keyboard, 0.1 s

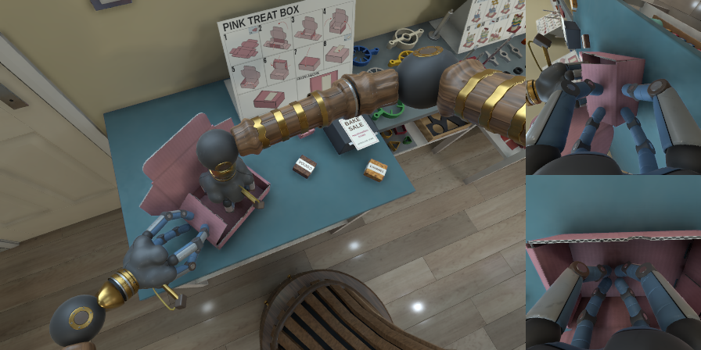R -80 743 243, 0 100 1, -100 0 -7, 17, tips 0 -18 178, 17 0 179, -1 18 179, -18 0 179. L -166 687 127, 53 52 66, 32 60 -73, 51, tips 0 35 179, 37 -2 180, 1 -35 179, -34 0 179. Base. Camera 763, 2 93 38, 100 -2 0

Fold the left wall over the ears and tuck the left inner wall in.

R> z6 middle 1 -1 1 L> a1 f4 s1 i2 l1 x1
